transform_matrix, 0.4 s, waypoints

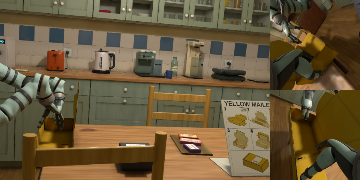R 535 -136 81, -17 -12 -98, 75 64 -20, 81, tips 12 -11 103, 18 89 104, 3 90 105. L 544 89 39, 17 3 -98, -8 100 2, 22, tips 12 -22 104, 18 -56 105, 3 -56 105. Base. Camera 738 -1514 460, 11 98 -14, 99 -10 8
right matrix: -0.645 0.746 -0.165 0.535 0.764 0.635 -0.115 -0.136 0.019 -0.201 -0.979 0.081; gripper: 0.081; thumb: 0.012 -0.011 0.103; index: 0.018 0.089 0.104; middle: 0.003 0.090 0.105
left matrix: -0.982 -0.081 0.173 0.544 -0.077 0.997 0.032 0.089 -0.175 0.018 -0.984 0.039; gripper: 0.022; thumb: 0.012 -0.022 0.104; index: 0.018 -0.056 0.105; middle: 0.003 -0.056 0.105
base: 0.000 0.000 0.000

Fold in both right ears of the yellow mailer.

right matrix: -0.854 0.520 -0.006 0.583 0.520 0.854 -0.003 -0.234 0.004 -0.006 -1.000 0.053; thumb: 0.012 -0.010 0.103; index: 0.018 0.089 0.105
left matrix: -0.977 -0.114 0.178 0.546 -0.112 0.993 0.023 0.074 -0.179 0.002 -0.984 0.087; gripper: 0.032; thumb: 0.012 -0.016 0.104; index: 0.018 -0.063 0.105; middle: 0.003 -0.063 0.105
